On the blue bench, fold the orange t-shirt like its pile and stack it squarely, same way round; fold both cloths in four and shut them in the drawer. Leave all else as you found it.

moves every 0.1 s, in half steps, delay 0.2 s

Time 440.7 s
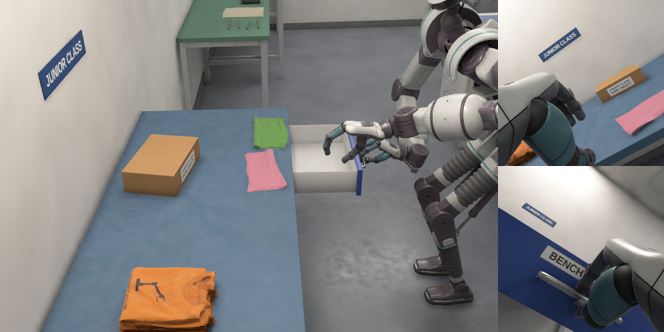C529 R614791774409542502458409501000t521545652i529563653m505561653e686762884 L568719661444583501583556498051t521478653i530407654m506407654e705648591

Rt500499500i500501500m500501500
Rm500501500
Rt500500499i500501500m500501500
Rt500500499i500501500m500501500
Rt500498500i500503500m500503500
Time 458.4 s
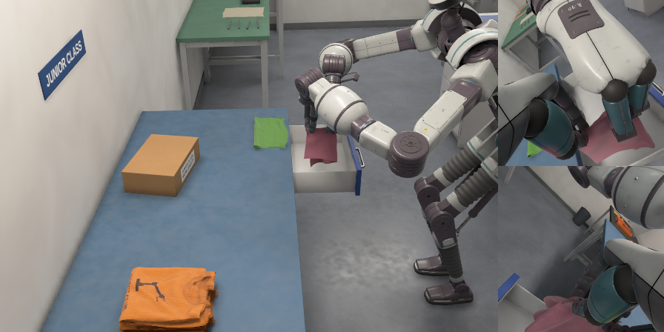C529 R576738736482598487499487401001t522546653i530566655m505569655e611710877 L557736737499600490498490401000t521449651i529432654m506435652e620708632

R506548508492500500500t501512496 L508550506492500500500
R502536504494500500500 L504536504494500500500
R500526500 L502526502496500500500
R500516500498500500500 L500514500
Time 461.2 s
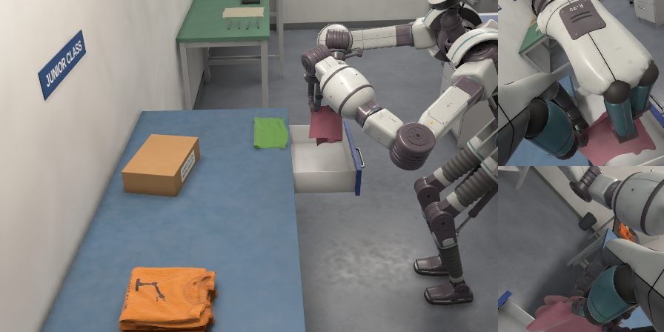C529 R578708731482598493507494400000t522546653i530565655m505568655e598691866 L558706730500600497506498400000t521449651i529432654m506435652e621696626

R500458476502494500500 L500458470502494500500
R500466482502496500500 L498468478502496500500
R500476488502496500500 L500478484
R500488494 L500490492500498500500
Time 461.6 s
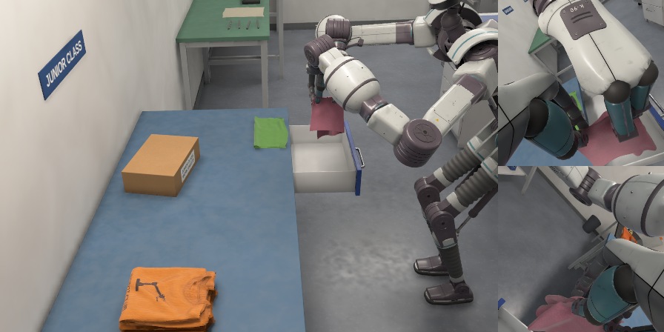C529 R578697725482598494511496401000t522546653i530565655m505568655e593683859 L558695724499600500511500401000t521449651i529432654m506435652e623692622

R500496498
hold
hold
hold
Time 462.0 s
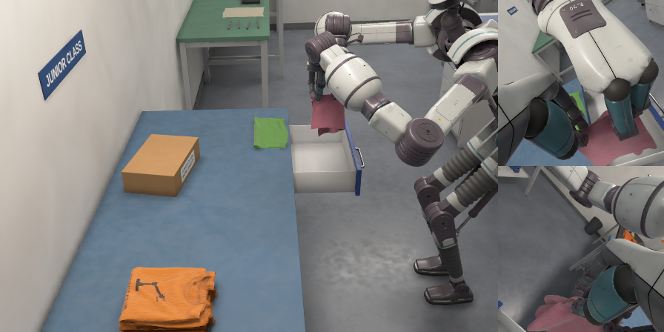C529 R578694724483598495513497401000t522546653i530565655m505568655e592681856 L558692721499600500512501401000t521449651i529432654m506435652e624691621

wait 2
Rt501512496i499493497m501495498
Rt500502498i500503499m500504499
Rt500487500i500515501m500516500
Rt500479500i500528501m500515499
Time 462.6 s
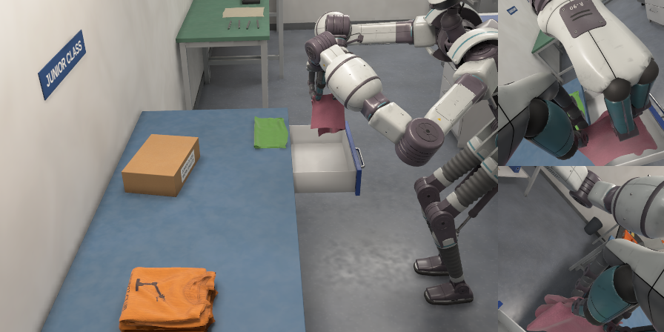C529 R578694724483598495513497401000t522546653i530565655m505568655e592681856 L558692721499600500512500401000t521449651i529432654m506435652e624691621

Rt500479501i500521500m500518500
Rt500488500i500512499
Rt500496500
hold
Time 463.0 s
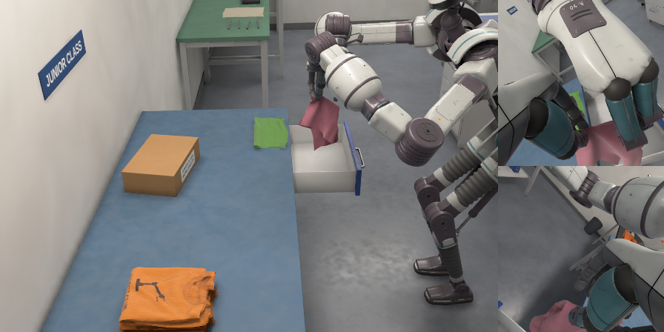C529 R578694724483598495513497401041t522527653i530590655m506587654e592681856 L558692721499600500512500401000t521449651i529432654m506435652e624691621

hold
hold
hold
hold
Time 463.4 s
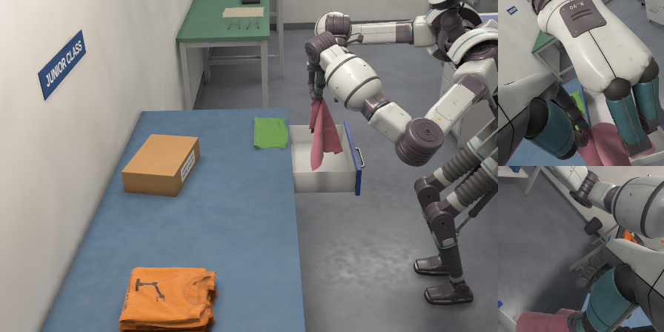C529 R578694724483598495513497401046t522525653i530591654m505591654e592681856 L558692721499600500512500401000t521449651i529432654m506435652e624691621

hold
hold
R504498502 L500498500
R514492506500502502500 L500496498502498500500
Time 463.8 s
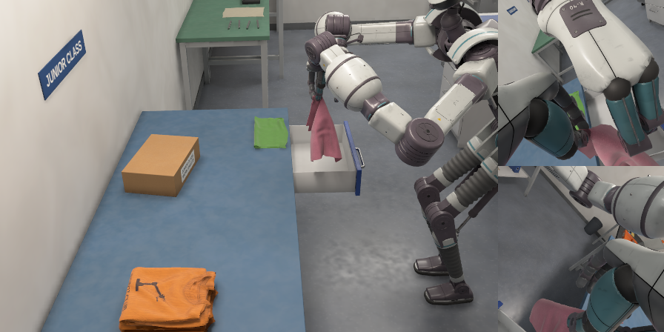C529 R578694724483598495513497401046t522525653i530591654m505591654e592681856 L558692721499600500512500401000t521449651i529432654m506435652e624691621

R528486512498506506500 L500492498502496500500
R544480518498508508500 L502488496502492500500
R552478526498510506500 L502486494504488500500
R542486530496516498500 L502484490506486502500
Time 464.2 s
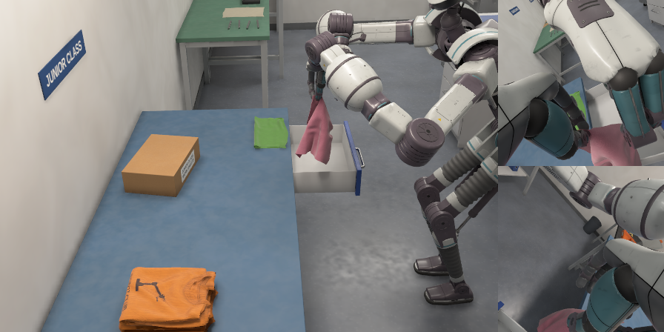C529 R581693725481598495511497401046t522525653i530591654m505591654e592680858 L558692721499600501514501401000t521449651i529432654m506435652e624690621

R528498530492520490500 L502484490506484502500
R516506532490522482500 L502484490504482502500
R510510536490522480500 L500486490504482502500
R508514538490522480500e530522552 L502486488506482502500
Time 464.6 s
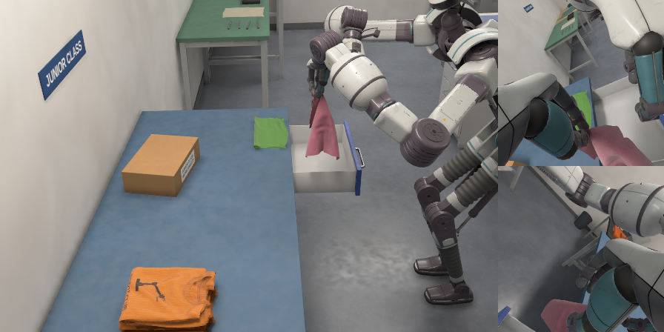C529 R590690730480598493500493400046t522525653i530591654m505591654e595679865 L559688720498600505523505403000t521449651i529432654m506435652e627690618

R508516538490522480500 L502486486506482502500
R508518536488522480500 L502484486504482504500
R506522536488522478500 L502486486504482504500
R502522536490522478500 L502486486504482502500
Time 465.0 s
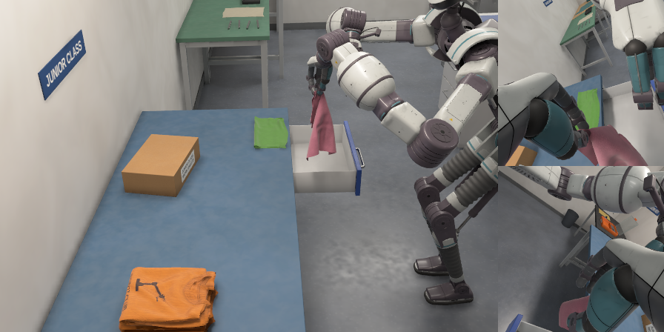C529 R593693739494599487480486403046t522525653i530591654m505591654e604686878 L559685717496600508537509408000t521449651i529432654m506435652e633688613

R500522534490522480500 L502488484506482502500
R500524530490522480500 L504488484506482502500
R500526526490522480500 L504488484504482502500
R500526522490522480500 L502488484504482502500
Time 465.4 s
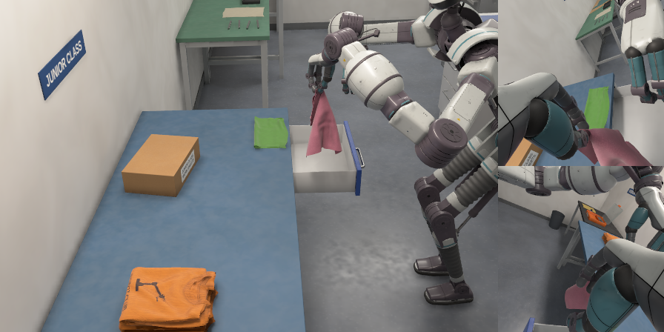C529 R594697746506597478462482409046t522525653i530591654m505591654e612693888 L559682714493599511549513414000t521449651i529432654m506435652e639686609

R498526518488522480500 L502492486504482502500
R498524512486522482500 L502494486504478504500
R496524506484522486500 L504494486504476506500
R496526504482522488500 L504494486504472506500e534482480
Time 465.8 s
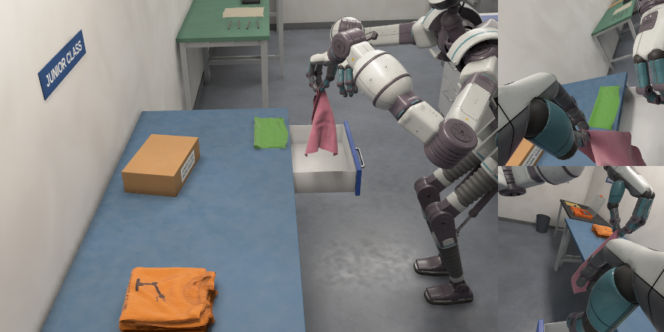C529 R595702750516593468445482418046t522525653i530591654m505591654e620699894 L559680711490599513560517422000t521449651i529432654m506435652e644685606

R492526502482522490500 L504492486504470506500
R488526502480522492500 L504492486504470508500
R482528502480524492500e540536520 L504494486502470508500
R480530500480524492500 L504496486502470508500
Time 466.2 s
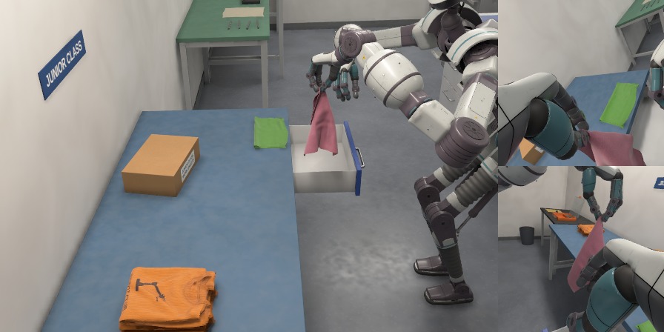C529 R593707750517587454431477431046t522525653i530591654m505591654e629708899 L560678708483598513574522437000t521449651i529432654m506435652e651681602

R478530498480522492500 L504494486502468508500
R474532496480522492500 L502494484502468508500
R470532496480522492500 L502496486502470506500
R468532496480522492500 L504498486504470506500
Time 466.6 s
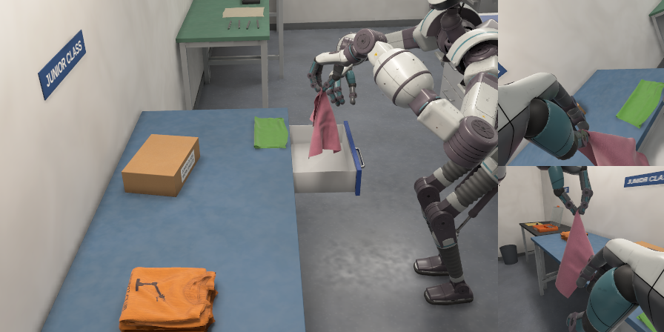C529 R589713749514578439420473447046t522525653i530591654m505591654e636717901 L560677704474596510585528456000t521449651i529432654m506435652e654680600

R464534494480524492500 L504498486504468508500
R462536492480524490500 L504498486502468508500
R462534492480522492500 L504498486502470506500
R464532492482520492500 L502500488500474506500
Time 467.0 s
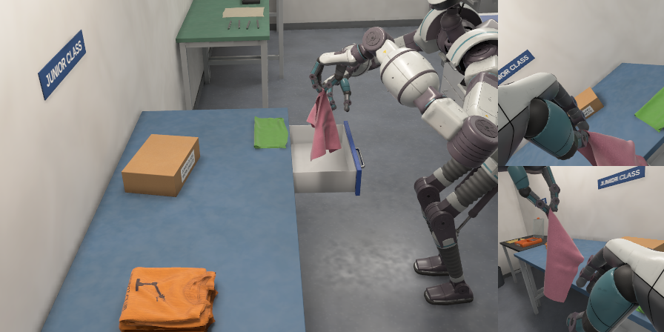C529 R582718748508569428412471463046t522525653i530591654m505591654e642726899 L560676702468595508591532474000t521449651i529432654m506435652e655680599

R468528492484518494500 L502500490500478506500e490500504
R476520494488514496500 L500500492500482504500e490498504
R484514496492510498500 L502498494500488502500
R490506498
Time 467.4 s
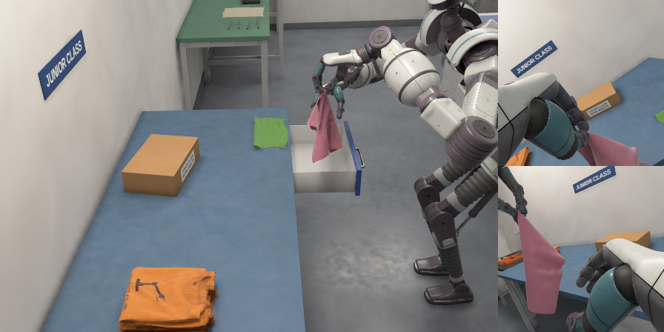C529 R575724746501558419406473479046t522525653i530591654m505591654e648738893 L561676699463593503593537493000t521449651i529432654m506435652e654680600

hold
hold
hold
hold
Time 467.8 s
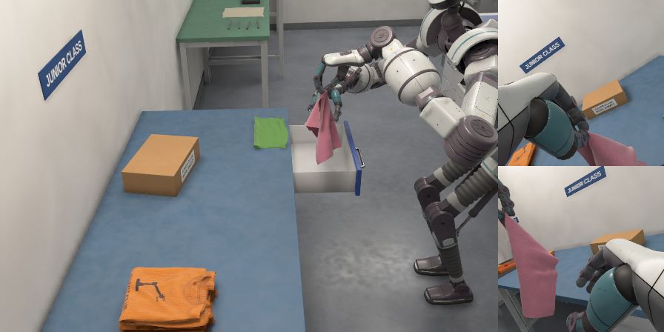C529 R572726746498555417405473484046t522525653i530591654m505591654e650742891 L561676698462593501593538498000t521449651i529432654m506435652e653680600

hold
hold
hold
hold
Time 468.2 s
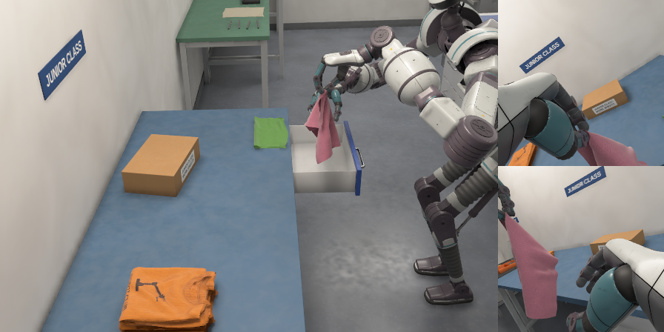C529 R572726746498555417405473484046t522525653i530591654m505591654e650742890 L561676698462593501593538498000t521449651i529432654m506435652e653680600

hold
hold
hold
hold
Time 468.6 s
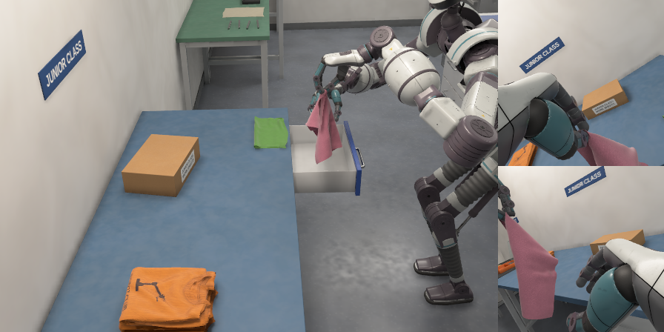C529 R572726746498555417405473484046t522525653i530591654m505591654e650742890 L561676698462593501593538498000t521449651i529432654m506435652e653680600

hold
hold
hold
hold
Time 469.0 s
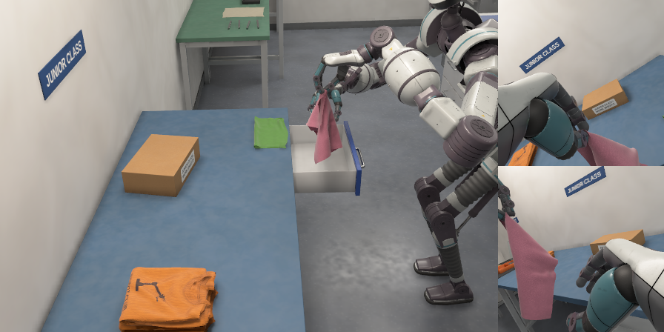C529 R572726746498555417405473484046t522525653i530591654m505591654e650742890 L561676698462593501593538498000t521449651i529432654m506435652e653680600

hold
hold
hold
hold
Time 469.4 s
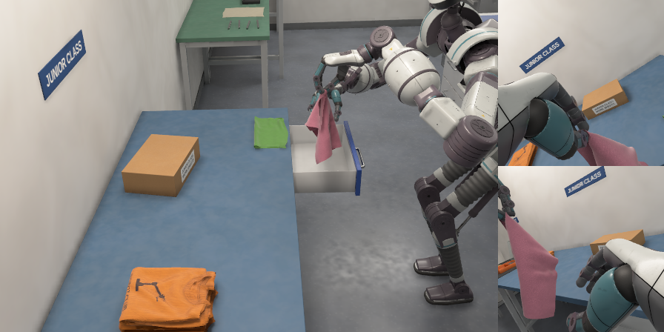C529 R572726746498555417405473484046t522525653i530591654m505591654e650742890 L561676698462593501593538498000t521449651i529432654m506435652e653680600

hold
hold
hold
hold
hold
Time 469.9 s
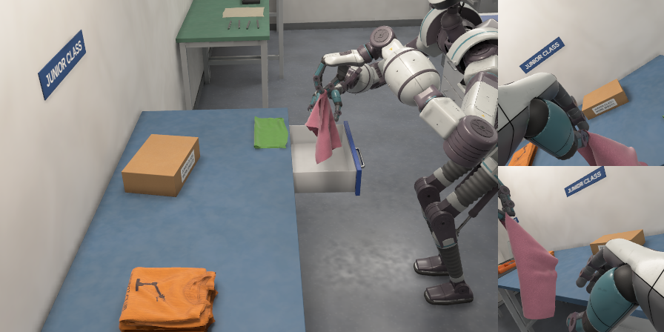C529 R572726746498555417405473484046t522525653i530591654m505591654e650742890 L561676698462593501593538498000t521449651i529432654m506435652e653680600

hold
hold
hold
hold
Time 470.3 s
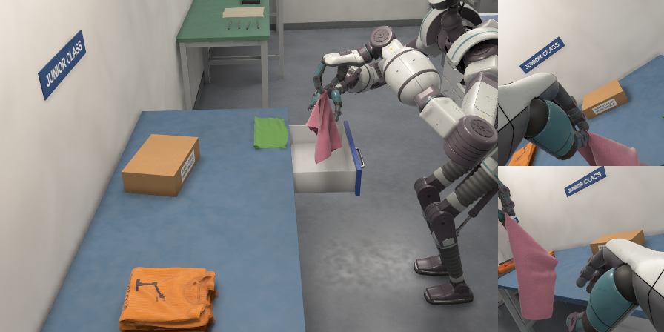C529 R572726746498555417405473484046t522525653i530591654m505591654e650742890 L561676698462593501593538498000t521449651i529432654m506435652e653680600

hold
hold
hold
hold
hold
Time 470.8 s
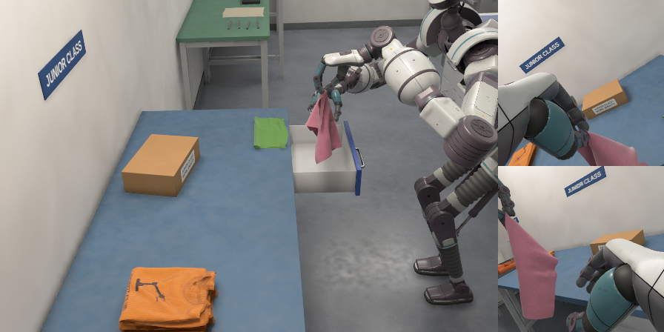C529 R572726746498555417405473484046t522525653i530591654m505591654e650742890 L561676698462593501593538498000t521449651i529432654m506435652e653680600

hold
hold
hold
hold
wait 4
